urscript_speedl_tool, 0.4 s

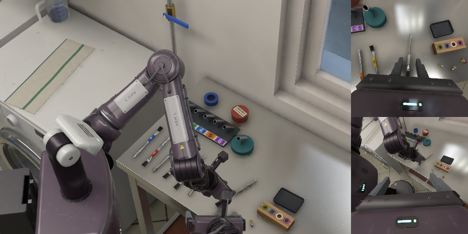R 1 1292 777, -14 67 73, 99 16 4, 110. L 54 1550 1032, 47 83 31, 55 0 -83, 34. Camera 1612, -5 76 65, 100 7 0

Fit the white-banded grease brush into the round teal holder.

speedl(in_tool([0.000, 0.000, 0.000, 0.00, 0.00, 0.00]), a=5) # right
rq_move(0) # right
speedl(in_tool([-0.001, -0.001, 0.055, 0.00, 0.00, 0.00]), a=5) # left
rq_move(175) # left
